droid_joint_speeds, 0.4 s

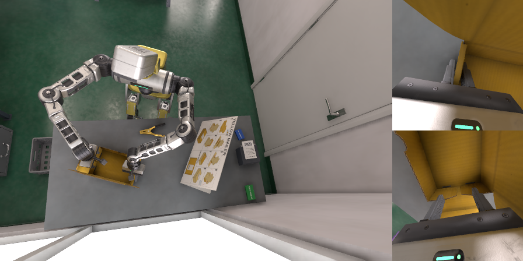R joints 102 30 -101 81 -79 87 -42, 513 -151 85, 1 0 -100, 100 1 1, 66. L joints 108 14 -124 87 79 -58 74, 566 68 26, 48 6 -87, -6 -99 -10, 15. Torso joints 355. Base. Camera 630 198 1268, -32 12 -94, -18 96 19

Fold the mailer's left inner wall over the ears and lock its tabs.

[0.00, 0.00, 0.00, 0.00, 0.00, 0.00, 0.00, 0.40, -0.01, 0.01, -0.01, 0.01, -0.02, 0.01, 0.02, 0.73, 0.000, 0.000, 0.000, 0.000]
